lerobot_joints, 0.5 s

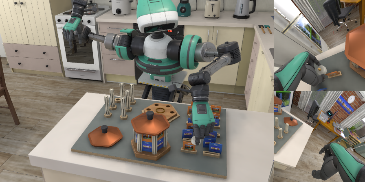R joints 143 81 -79 114 -83 104 -146, 398 -336 287, -1 0 -100, 100 0 -1, 40, tips 15 9 124, 15 85 125, 6 44 74, -10 40 66, -21 39 60. L joints -50 131 59 69 84 -61 46, 684 399 95, 0 1 -100, -91 -41 0, 17, tips 15 -24 124, 15 -68 126, 6 -44 66, -10 -40 59, -21 -40 54. Torso joints 186. Base. Camera 1479 558 718, -79 -40 -47, -43 90 -3
{"right_j1.pos": 142.8, "right_j2.pos": 81.0, "right_j3.pos": -79.4, "right_j4.pos": 114.1, "right_j5.pos": -82.8, "right_j6.pos": 103.5, "right_j7.pos": -145.9, "right_grip.pos": 42, "right_thumb_x.pos": 14.7, "right_thumb_y.pos": 9.3, "right_thumb_z.pos": 124.5, "right_index_x.pos": 14.9, "right_index_y.pos": 84.5, "right_index_z.pos": 125.3, "right_middle_x.pos": 6.0, "right_middle_y.pos": 43.8, "right_middle_z.pos": 74.0, "right_ring_x.pos": -9.7, "right_ring_y.pos": 40.4, "right_ring_z.pos": 66.1, "right_little_x.pos": -21.5, "right_little_y.pos": 38.9, "right_little_z.pos": 59.8, "left_j1.pos": -50.1, "left_j2.pos": 130.9, "left_j3.pos": 59.3, "left_j4.pos": 68.9, "left_j5.pos": 84.1, "left_j6.pos": -61.3, "left_j7.pos": 45.6, "left_grip.pos": 17, "left_thumb_x.pos": 15.2, "left_thumb_y.pos": -24.3, "left_thumb_z.pos": 124.2, "left_index_x.pos": 15.3, "left_index_y.pos": -67.8, "left_index_z.pos": 125.6, "left_middle_x.pos": 6.3, "left_middle_y.pos": -43.8, "left_middle_z.pos": 66.4, "left_ring_x.pos": -9.6, "left_ring_y.pos": -39.7, "left_ring_z.pos": 59.4, "left_little_x.pos": -21.2, "left_little_y.pos": -39.7, "left_little_z.pos": 53.7, "t1.pos": 185.8, "forward.pos": 0.0, "left.pos": 0.0, "turn_left.pos": 0.0}

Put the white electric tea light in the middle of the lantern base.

{"right_j1.pos": 142.7, "right_j2.pos": 81.0, "right_j3.pos": -79.4, "right_j4.pos": 114.2, "right_j5.pos": -82.9, "right_j6.pos": 103.5, "right_j7.pos": -145.9, "right_grip.pos": 42, "right_thumb_x.pos": 14.8, "right_thumb_y.pos": 9.0, "right_thumb_z.pos": 124.5, "right_index_x.pos": 14.9, "right_index_y.pos": 84.7, "right_index_z.pos": 125.3, "right_middle_x.pos": 6.0, "right_middle_y.pos": 43.9, "right_middle_z.pos": 73.6, "right_ring_x.pos": -9.7, "right_ring_y.pos": 40.4, "right_ring_z.pos": 66.2, "right_little_x.pos": -21.4, "right_little_y.pos": 38.9, "right_little_z.pos": 59.9, "left_j1.pos": -39.5, "left_j2.pos": 123.6, "left_j3.pos": 56.6, "left_j4.pos": 99.3, "left_j5.pos": 76.9, "left_j6.pos": -70.9, "left_j7.pos": 66.6, "left_grip.pos": 2, "left_thumb_x.pos": 16.2, "left_thumb_y.pos": -33.1, "left_thumb_z.pos": 122.5, "left_index_x.pos": 16.3, "left_index_y.pos": -59.3, "left_index_z.pos": 123.8, "left_middle_x.pos": 6.3, "left_middle_y.pos": -44.6, "left_middle_z.pos": 64.1, "left_ring_x.pos": -10.6, "left_ring_y.pos": -41.4, "left_ring_z.pos": 57.7, "left_little_x.pos": -21.4, "left_little_y.pos": -41.4, "left_little_z.pos": 52.1, "t1.pos": 185.9, "forward.pos": 0.0, "left.pos": 0.1, "turn_left.pos": 0.0}
